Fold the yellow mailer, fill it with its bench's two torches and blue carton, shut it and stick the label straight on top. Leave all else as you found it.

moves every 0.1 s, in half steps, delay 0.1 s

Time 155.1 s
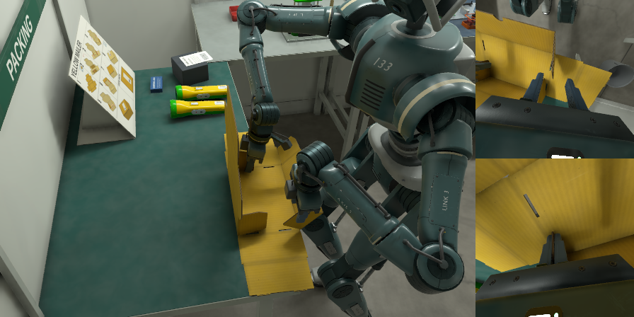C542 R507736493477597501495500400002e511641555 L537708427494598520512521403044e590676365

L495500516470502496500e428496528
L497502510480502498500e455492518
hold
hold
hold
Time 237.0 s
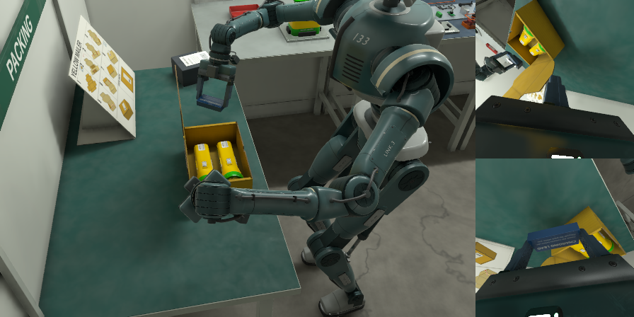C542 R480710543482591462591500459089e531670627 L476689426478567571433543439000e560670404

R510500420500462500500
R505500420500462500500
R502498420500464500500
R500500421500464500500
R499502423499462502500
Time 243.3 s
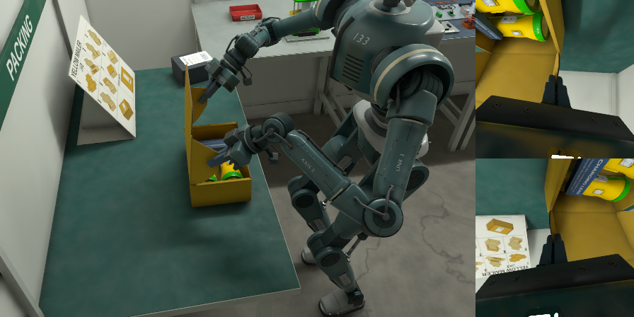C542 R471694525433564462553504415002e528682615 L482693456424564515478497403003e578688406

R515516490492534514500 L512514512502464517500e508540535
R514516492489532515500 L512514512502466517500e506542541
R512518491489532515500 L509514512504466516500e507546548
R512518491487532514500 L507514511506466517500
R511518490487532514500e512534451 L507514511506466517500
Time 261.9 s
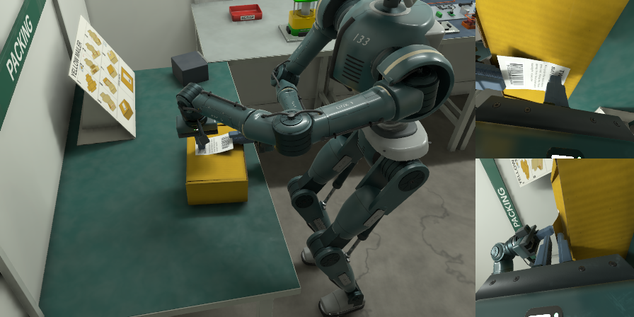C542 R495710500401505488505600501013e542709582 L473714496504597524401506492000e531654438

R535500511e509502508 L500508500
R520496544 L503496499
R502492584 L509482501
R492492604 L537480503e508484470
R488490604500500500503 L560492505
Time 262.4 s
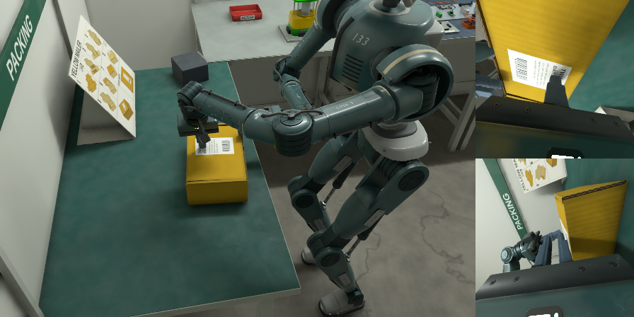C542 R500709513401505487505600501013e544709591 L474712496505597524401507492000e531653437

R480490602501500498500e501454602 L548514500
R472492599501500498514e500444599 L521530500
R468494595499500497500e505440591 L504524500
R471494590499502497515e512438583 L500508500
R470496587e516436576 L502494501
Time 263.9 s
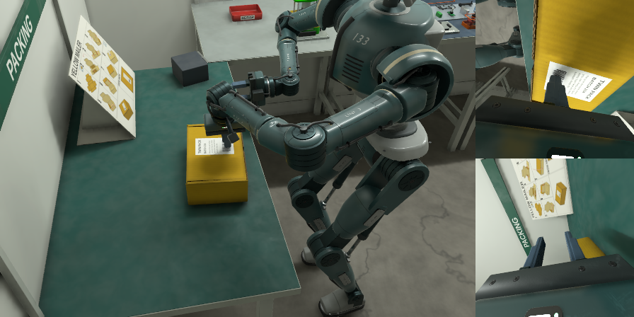C542 R490706553401509488509600501040e548683632 L492712498505597524401507492000e536653425

L495430449500500500520
L494446427
L496460416500500500514
L496470412
L496474412500500500511
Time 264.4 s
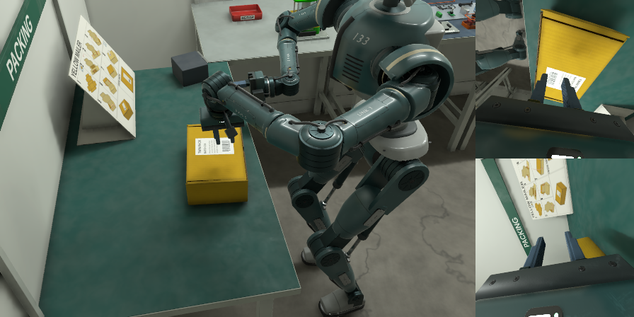C542 R490706552401509488509600501040e548683632 L491698483505597524401507492029e541645416

L494474411e535486460
L496476416e532484465
L498486448
L499496481
hold
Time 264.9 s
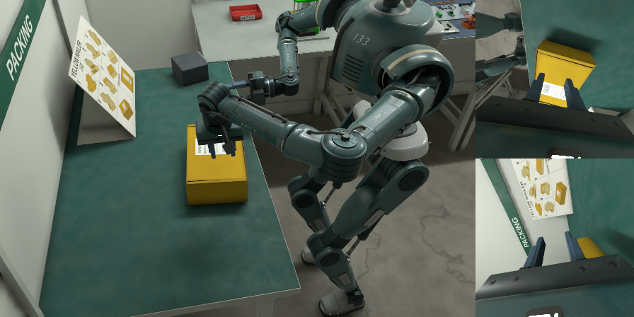C542 R490706552401509488509600501040e548683632 L490691462505597525401507492040e550643406

hold
L500500500
hold
hold
hold
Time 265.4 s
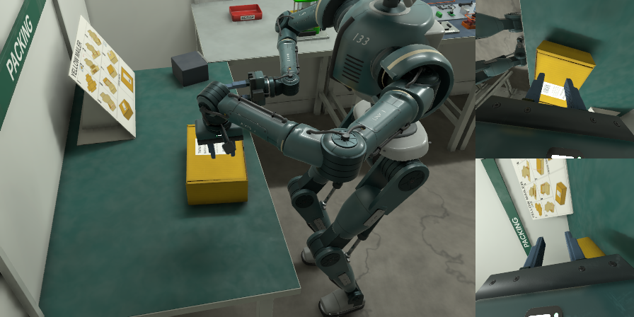C542 R490706553401509488509600501040e548683632 L490691462505597524401507492040e550643406

hold
hold
hold
hold
hold
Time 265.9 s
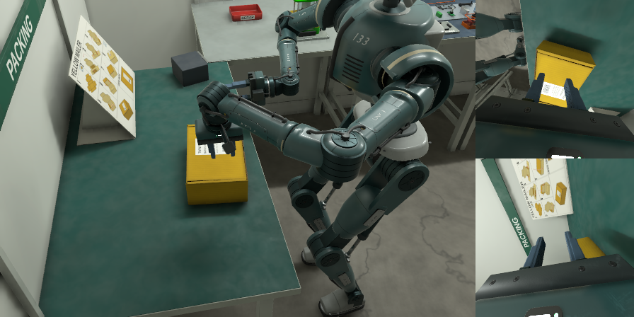C542 R490706553401509488509600501040e548683632 L490691462505597524401507492040e550643406

done
